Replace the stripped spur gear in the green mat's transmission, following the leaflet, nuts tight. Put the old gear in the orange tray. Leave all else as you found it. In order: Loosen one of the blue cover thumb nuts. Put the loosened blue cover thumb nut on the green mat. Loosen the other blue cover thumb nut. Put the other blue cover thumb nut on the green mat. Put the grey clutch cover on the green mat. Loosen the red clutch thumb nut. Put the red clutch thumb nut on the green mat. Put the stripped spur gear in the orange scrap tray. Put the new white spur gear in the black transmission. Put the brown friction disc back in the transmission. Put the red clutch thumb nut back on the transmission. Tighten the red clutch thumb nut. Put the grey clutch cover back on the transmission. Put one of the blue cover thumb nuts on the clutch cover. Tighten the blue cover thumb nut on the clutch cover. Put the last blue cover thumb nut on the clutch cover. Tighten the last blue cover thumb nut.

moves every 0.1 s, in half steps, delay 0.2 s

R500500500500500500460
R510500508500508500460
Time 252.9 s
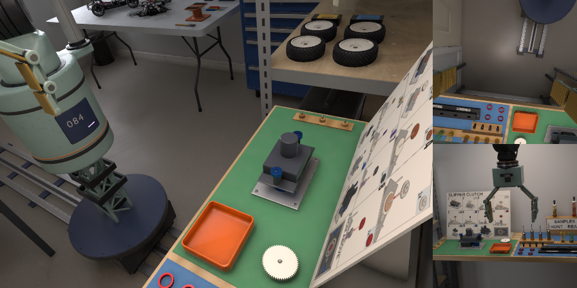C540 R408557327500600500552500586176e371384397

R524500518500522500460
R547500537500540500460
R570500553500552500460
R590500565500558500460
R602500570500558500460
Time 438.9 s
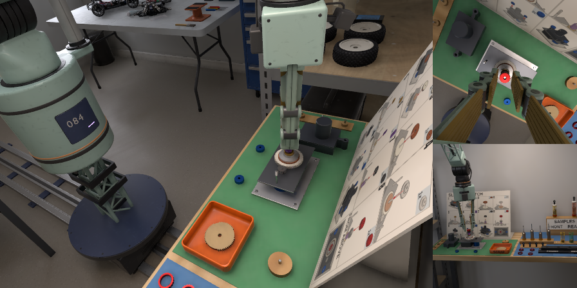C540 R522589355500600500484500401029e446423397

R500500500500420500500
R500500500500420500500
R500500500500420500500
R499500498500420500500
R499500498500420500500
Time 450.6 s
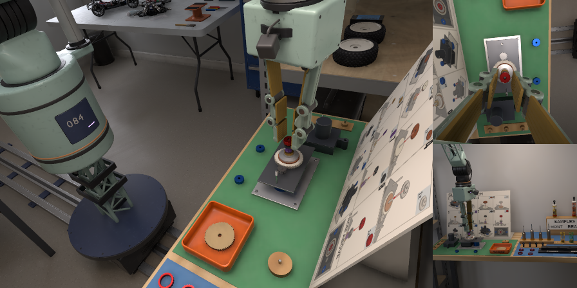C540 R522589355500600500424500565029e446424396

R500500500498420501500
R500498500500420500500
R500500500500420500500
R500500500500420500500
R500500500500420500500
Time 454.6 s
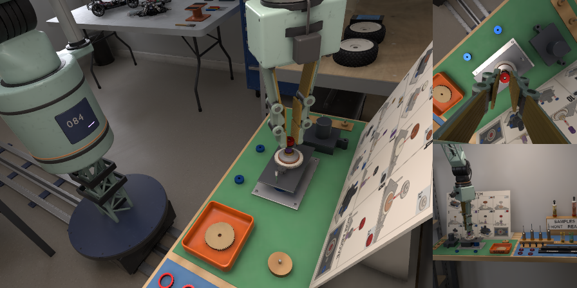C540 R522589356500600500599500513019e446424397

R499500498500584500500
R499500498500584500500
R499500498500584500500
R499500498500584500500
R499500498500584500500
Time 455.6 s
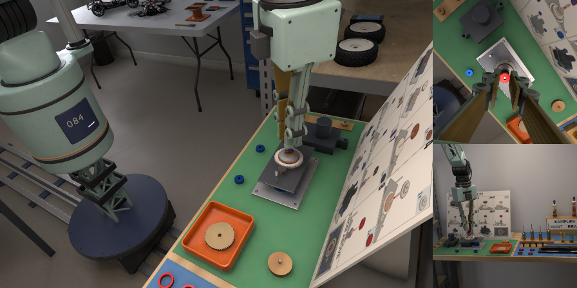C540 R522589355500600500517500401019e446424396

R500500500500524500500
hold
hold
R498500501500500500500
hold
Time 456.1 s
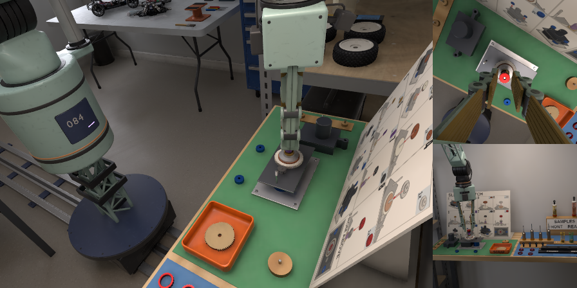C540 R522589355500600500484500401029e446424396

hold
hold
R500500500500468500500
R500500500500434500500
R500500500500420500500
R500500500500420500500
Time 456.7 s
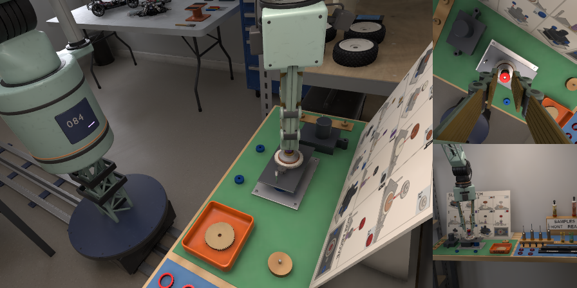C540 R521589355500600500492500400029e446424396

R500500500500420500500
R500500500500418500500
R500500500500420500500
R500500500500420500500
R500500500500420500500
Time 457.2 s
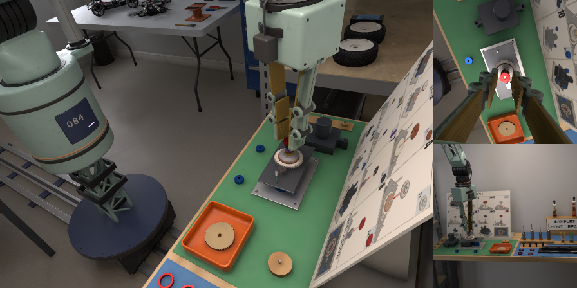C540 R521589355500600500561500421029e446424396

R500500500500420500500
R500500500500420500500
R500500500500420500500
R500500500500420500500
R500500500500420500500
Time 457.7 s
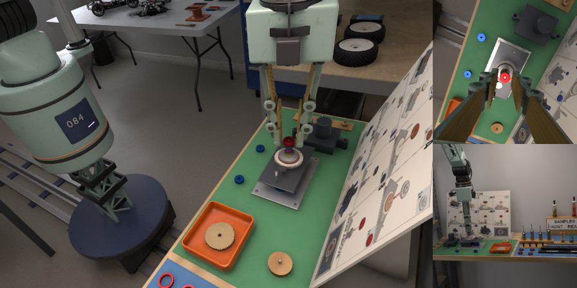C540 R521589355500600500598500481029e446424396

R500500500500420500500
R500500500500420500500
R500500500500420500500
R500500500500420500500
R500500500500420500500
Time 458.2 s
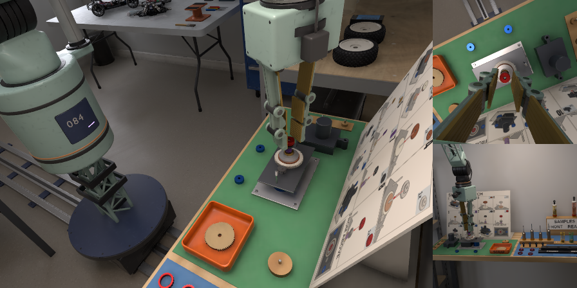C540 R521589355500600500586500552029e446424396

R500500500500420500500
R502500499500420500500
R502500499500420500500
R500500500500420500500
R500500500499420498500
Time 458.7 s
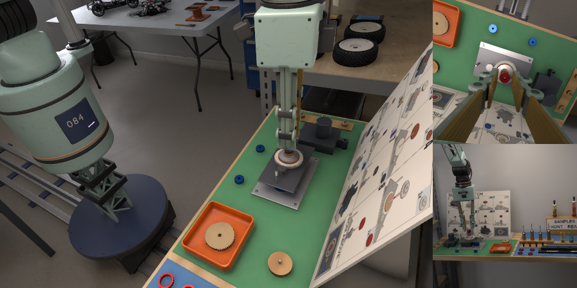C540 R522589355500600500529500596029e446424396

R500500500499420498500
R499500498500420500500
R499500498500420500500
R500500500500420500500
R498500501500420500500
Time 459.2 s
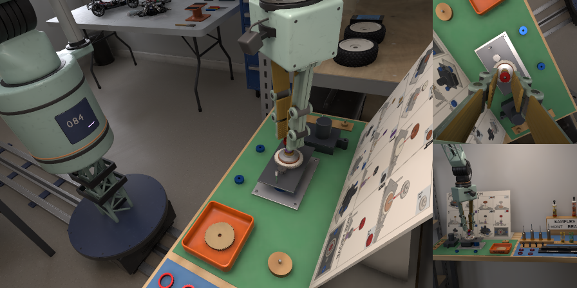C540 R522589355500600500458500591029e446424396

R500500500498420501500
R500500500498420501500
R501500502500420500500
R500500500500420500500
R499500498500420500500
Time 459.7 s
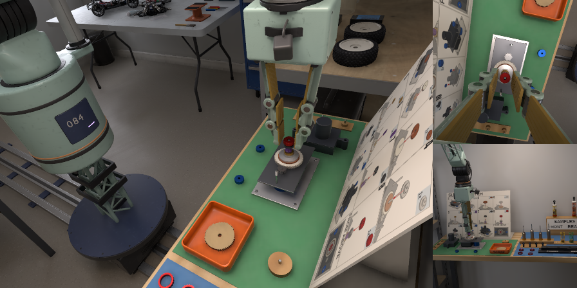C540 R522589355500600500408500540029e446424397

R500500500500420500500
R500500500500420500500
R500500500500420500500
R500500500500426500500
R500500500500454500500
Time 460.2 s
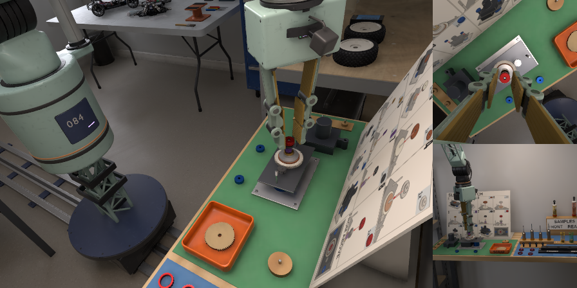C540 R522589355500600500405500468029e446424397

R500500500500482500500
hold
hold
R500500500500502500484
hold
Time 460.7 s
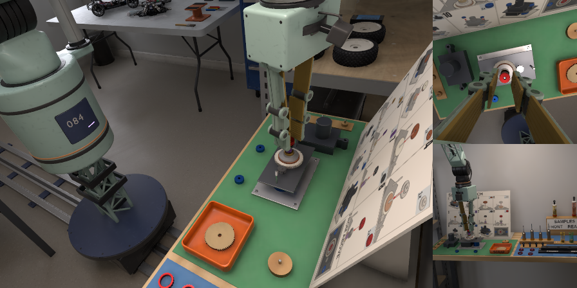C540 R522589355500600500423500437029e446424397

hold
hold
hold
hold
R500500500500500500492
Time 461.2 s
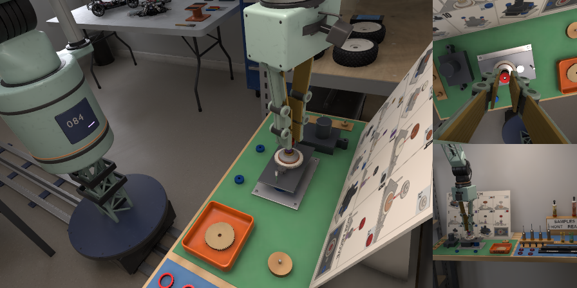C540 R522589355500600500422500437020e446424397

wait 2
R500500500500532500500
R500500500500564500500
R500500500500580500500
R500500500500580500500
R500500500500578500500
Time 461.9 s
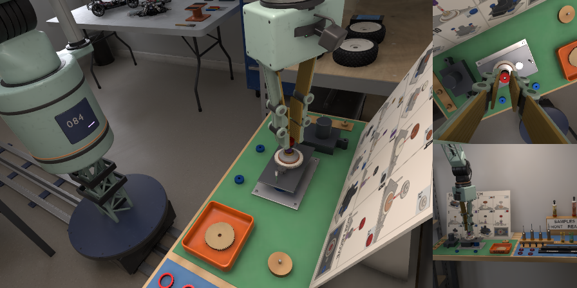C540 R522589355500600500407500463019e446424397

R500500500500578500500
R500500500500580500500
R500500500500580500500
R500500500500580500500
R500502500500580500500
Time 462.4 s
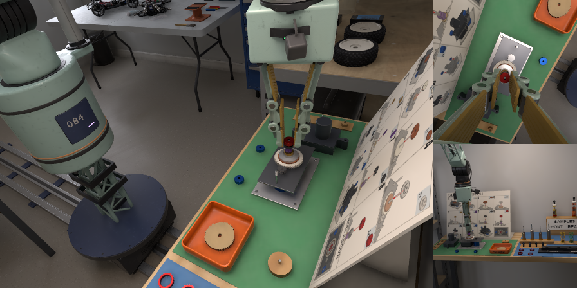C540 R521589355500600500406500533019e446424397

R500502500500580500500
R500500500500580500500
R500500500499580498500
R500500500499580498500
R502500499500578500500
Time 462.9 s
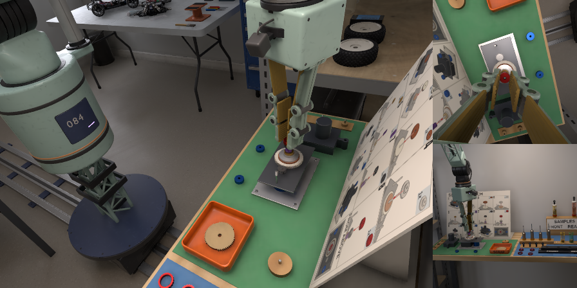C540 R521589355500600500452500588019e446424397

R502500499500578500500
R502500499500580500500
R502502499499580498500
R502502499500580500500
R502502499499580498500
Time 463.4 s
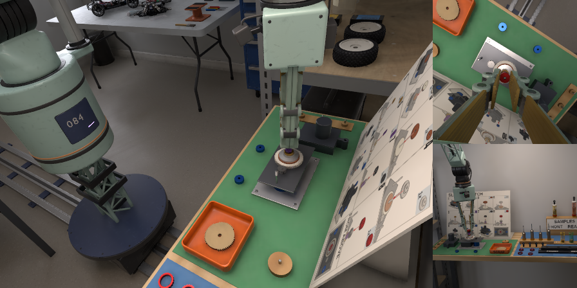C540 R521589355500600500522500598019e446424397

R502500499499580498500
R501500498499578498500
R501500498502578499500
R501500498502580499500
R500500500500582500500
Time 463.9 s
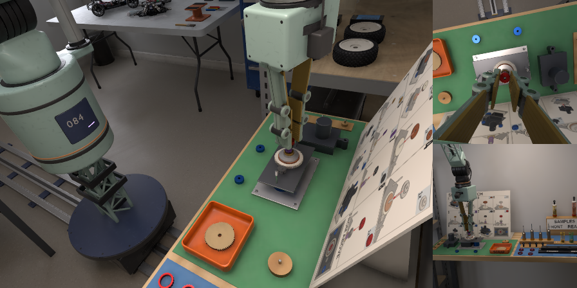C540 R521589356500600500580500559019e446424397

R500500500498582501500
R500500500498582501500
R499502498499582498500
R500502500501582498500
R500502500502576499500
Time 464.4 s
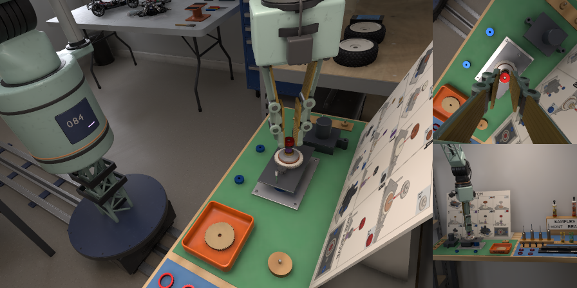C540 R522589355500600500600500492021e446424397

R500500500501550502500
hold
hold
hold
R500500500499498498512
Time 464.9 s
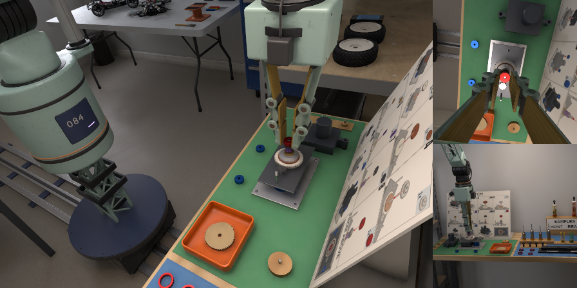C540 R522589355499600500586500450020e446424396

hold
hold
hold
R500500500
hold
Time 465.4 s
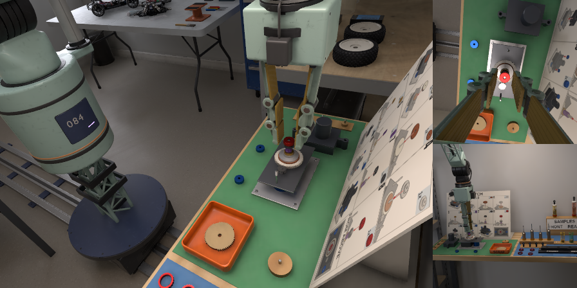C540 R522589355500600499587500450032e446424397

hold
hold
R500500500500500500480
hold
hold
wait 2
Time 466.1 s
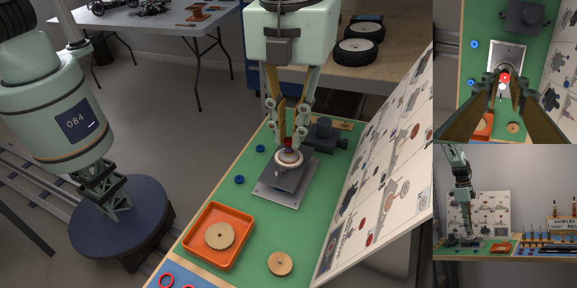C540 R521589355500600499587499450021e446424397

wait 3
R500500500500534500500
R500500500500562500500
R500500500500548500500
R500500500500520500500
hold
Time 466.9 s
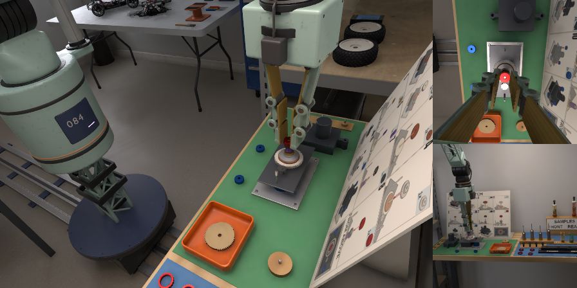C540 R521589355500600500574500433020e446424397

hold
R500500500500524500500
R500500500500542500500
R500500500500534500500
hold
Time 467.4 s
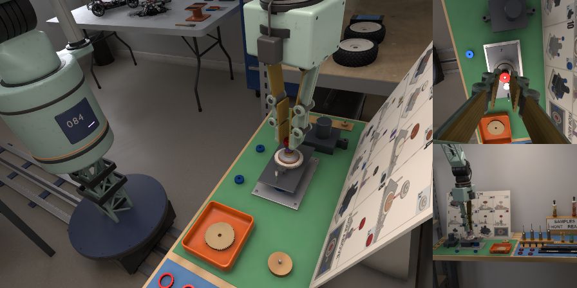C540 R521589355500600500565500424021e446424397

hold
hold
R500500500500502500511
hold
hold
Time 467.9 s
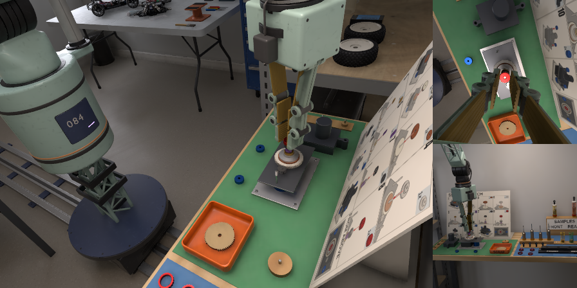C540 R521589355500600500553500415021e446424397

hold
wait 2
R505500503500486500518
R511500510500470500500
R520500520500452500500
R528500528500438500500
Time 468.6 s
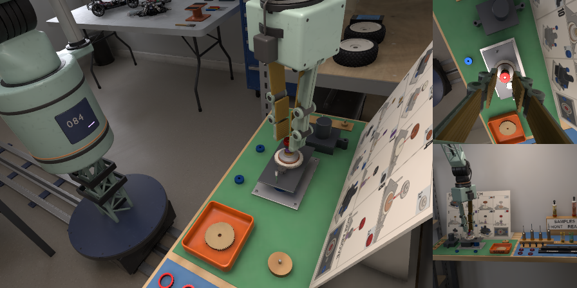C540 R522589355500600500555500417033e446424397

R539500537500430500500
R547502543500428500500
R550502549500430500500
R553500552502430499500
R551498550502430499500
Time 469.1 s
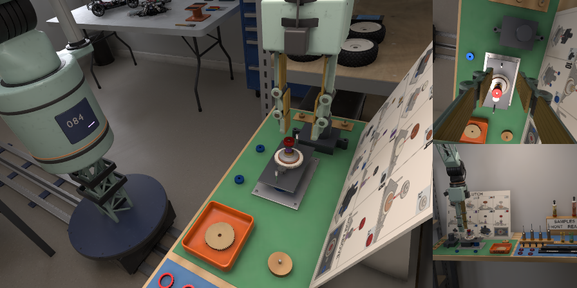C540 R530589363500600500591500458050e451426401

R550500547501428498500
R540502539501430498500
R533502530501430498500
R522500521499430498500
R517502516499430498500
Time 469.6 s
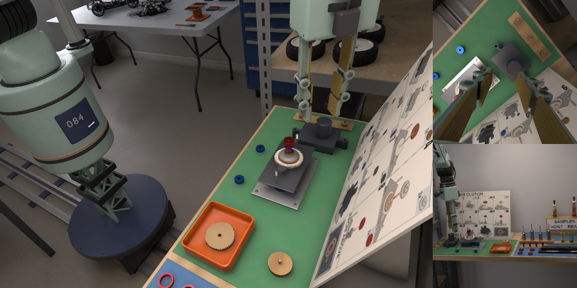C540 R542589375499600500598501521050e457430409

R508510508502430499500
R502520501502432499500
R499522498502444499500
R498516501499462498500
R500508500499480498500
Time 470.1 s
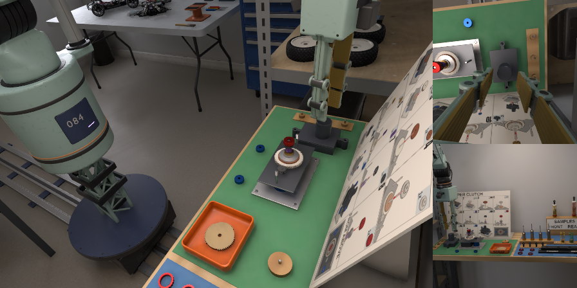C540 R546591379499600500566500575050e460433410

hold
hold
hold
R500508500
R500520500
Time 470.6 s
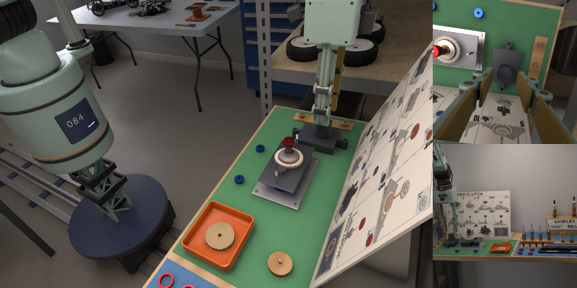C540 R546594379500600500551500586050e461433410

R500532500
R500536500
R500532500
R500526500
R500516500
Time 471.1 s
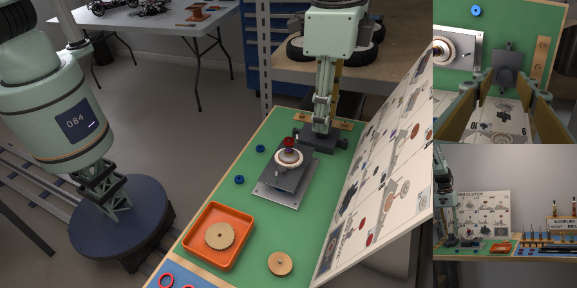C540 R546600379500600500552500586050e463436409

R500510500
hold
hold
hold
R500500500500500500460
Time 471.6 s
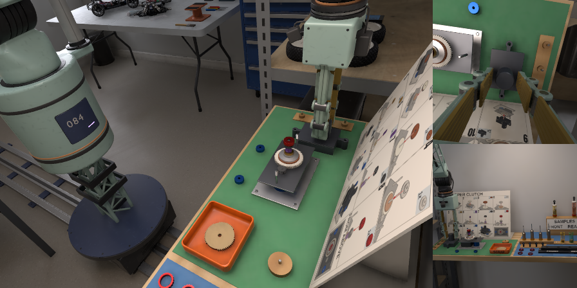C540 R546603379500600500552500586050e464439409

R500500500500500500460
R500500500500500500460
R500500500500500500460
R500500500500500500465
hold
hold
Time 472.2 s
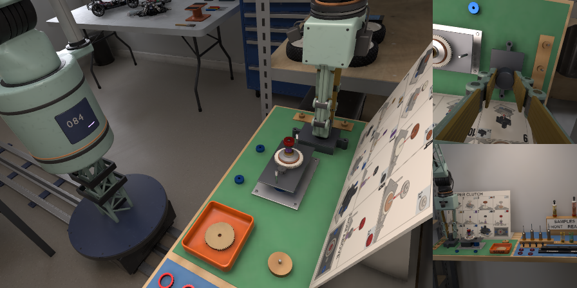C540 R546603379500600500552500586034e464438409

hold
R500486500
R500470500
R500450500
R499440498501498502500
R492434492501488502500
R483434484501474502500
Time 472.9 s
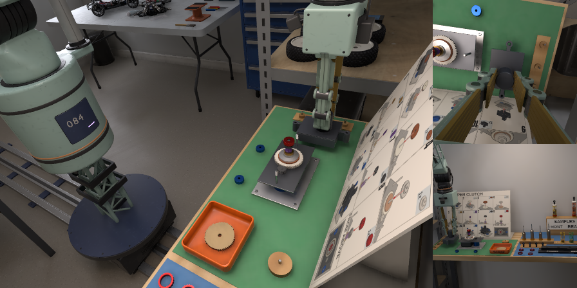C540 R546596379501600500551500586034e462435409

R467436470501452502500
R455436454501436502500
R444438445501428502500
R441446443501428502500
R441464443501426502500
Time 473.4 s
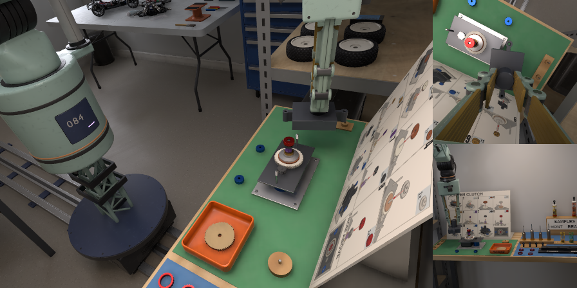C540 R538579371501600499515500599034e452425408

R442484445499426502500
R449496450499426502500
R459500461499426502500
R474502474499426502500
R489506489499430502500
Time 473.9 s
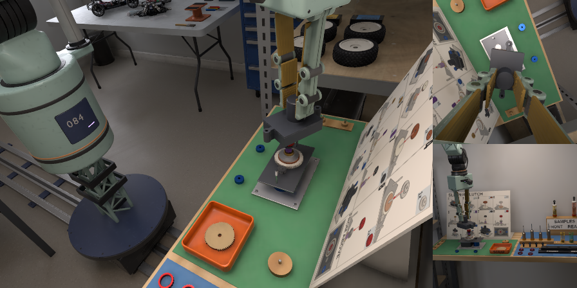C540 R524573358501600500451500587034e441417402

R497520497499444502500
R499534498498462501500
R500538500498482501500
R500532500
R500520500
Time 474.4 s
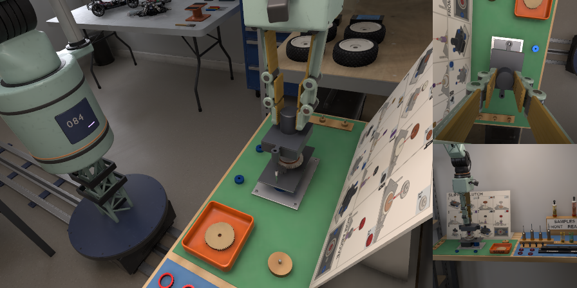C540 R522578355500600500415500553034e441418399

R498512501
hold
R500502500
hold
hold
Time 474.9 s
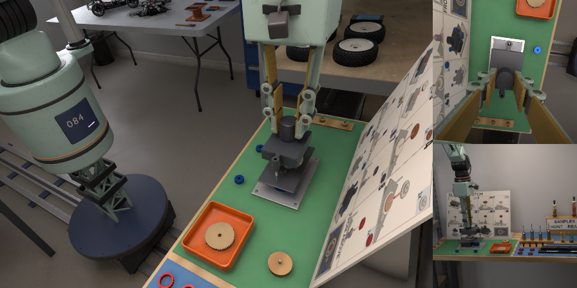C540 R521582355500600500415500552034e443420398

R500502500
R500504500500498500500
R500508500
R500508500
R500506500
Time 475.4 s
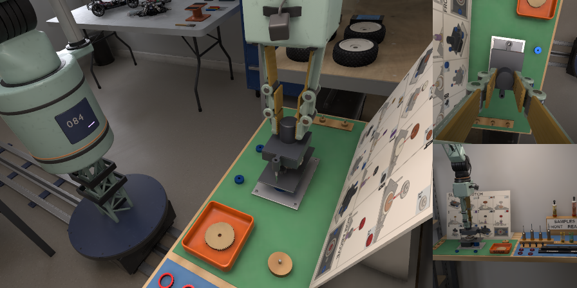C540 R521583355500600500414500552034e443421398

R500504500
R500504500
R500506500
hold
hold
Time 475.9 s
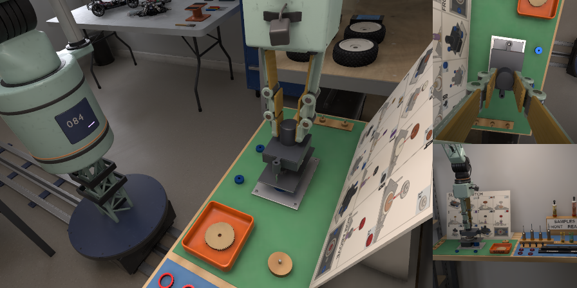C540 R522584355500600500414500552034e444421398

R500510500
R500520500
R500528500
R500528500
R500524500
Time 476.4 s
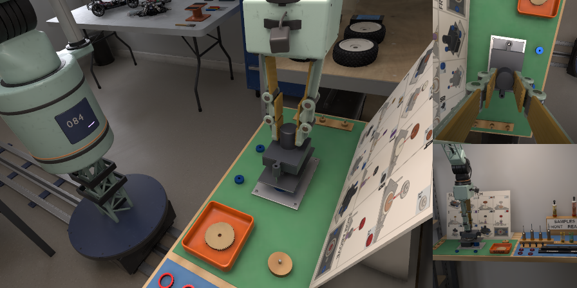C540 R522587355500600500414500552034e445423397

R500520500
R500514500
R500508500
hold
hold
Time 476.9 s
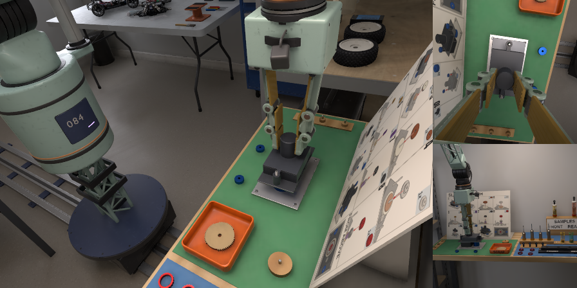C540 R522593355500600500414500552034e447426396

R500502500500500500513
hold
hold
hold
R500500500
hold
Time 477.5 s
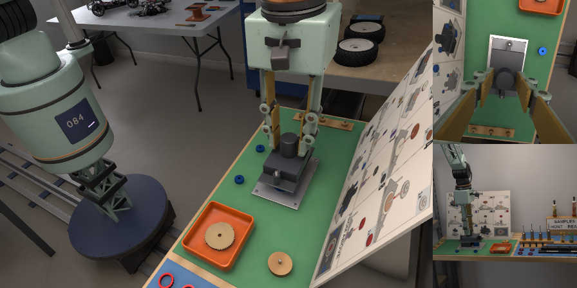C540 R522593355500600500414500552047e447426396

hold
R500486500
R500472500
R499454502500498500500
R496448507502492499486
R487458522502472499500
R476482540500452500500
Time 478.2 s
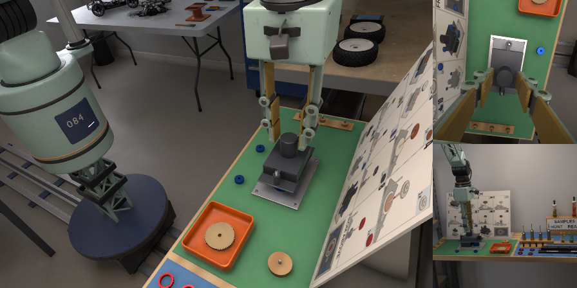C540 R521588355500600500414500551047e445423397

R465514563500438500500
R457534578501432502500
R456554576501430502500
R463568564501430502500
R477568544501432502500
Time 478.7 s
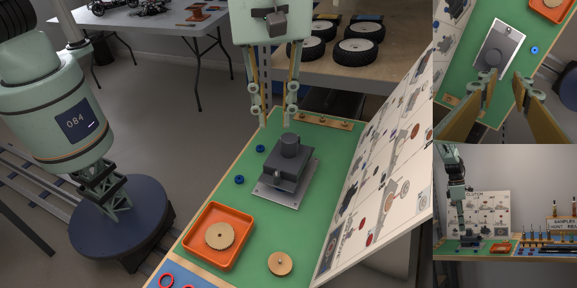C540 R515586367501600500401501511033e441416404

R486560525502436501500
R494546510502454501500
R497536503502474499500
R501524502
R498516501500498500500
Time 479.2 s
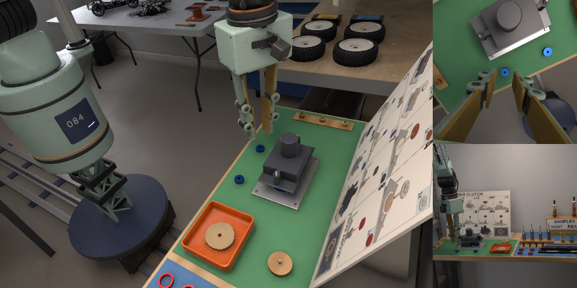C540 R509601378500600500410500456033e447420406

R500508500
R500502500
hold
hold
R500510500
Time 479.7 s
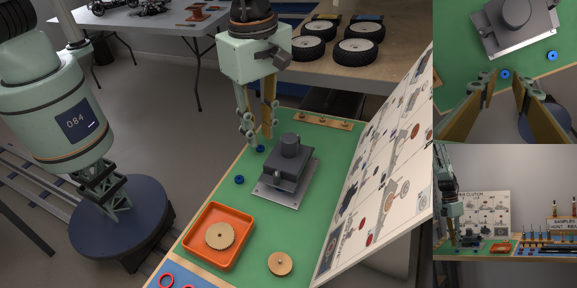C540 R509605378500600500412500452033e449423405

R500522500
R500530500
R500530500
R500524500
R500516500
